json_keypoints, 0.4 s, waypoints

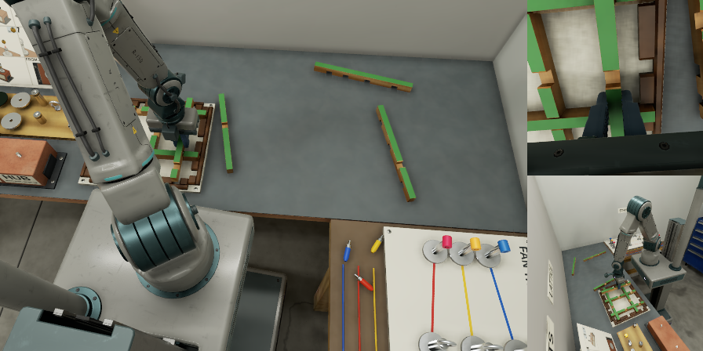R 370 103 895, 1 0 -100, 10 -100 0, 14. Base. Camera -123 -218 1762, 45 10 -89, 19 -98 -2
{"arm": {"points": [369.1, 102.4, 1015.0, 368.1, 119.8, 895.1, 371.5, 85.9, 895.0]}, "base": [0.0, 0.0, 0.000]}

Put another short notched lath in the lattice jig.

{"arm": {"points": [369.4, 102.8, 1003.7, 369.0, 113.2, 883.7, 371.0, 93.3, 883.7]}}
